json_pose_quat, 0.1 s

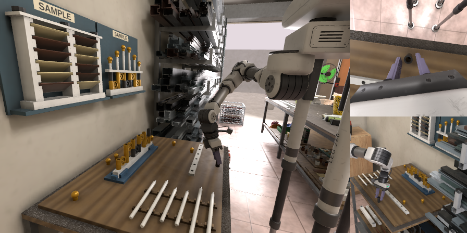R 438 -109 53, -29 -10 -95, -34 94 0, 38. Base. Camera 448 700 447, 24 -94 -24, -96 -26 4
{"arm": {"position": [0.438, -0.109, 0.053], "rotation": [0.155, 0.169, -0.973, 0.025], "gripper": 0.038}, "base": [0.000, 0.000, 0.000]}

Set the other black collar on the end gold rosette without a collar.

{"arm": {"position": [0.435, -0.110, 0.043], "rotation": [0.155, 0.170, -0.973, 0.026], "gripper": 0.000}}
